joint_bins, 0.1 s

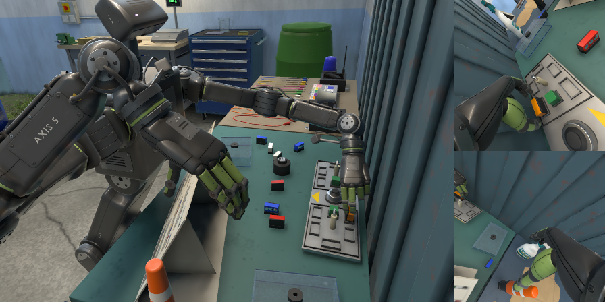R joints 109 83 -65 115 91 -98 32, 382 -383 376, 0 0 -100, 100 0 0, 96, tips 15 -12 123, 21 106 124, 4 106 125, -13 107 122, -28 104 102. L joints 75 16 -72 45 102 -65 -75, 634 61 78, 19 -1 -98, 2 100 -1, 59, tips 15 -10 124, 24 -84 126, 6 -84 126, -10 -41 66, -21 -39 60. Torso joints 464. Base. Camera 548 -734 660, -29 83 -48, 95 31 -5

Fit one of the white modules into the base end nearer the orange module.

128 128 128 128 128 128 128 255 128 128 128 128 128 128 128 128 128 128 128 128 128 128 128 126 141 129 147 127 127 138 159 128 128 128 128 128 128 128 128 128 128 128 128 128 128 128 128 128 128 128
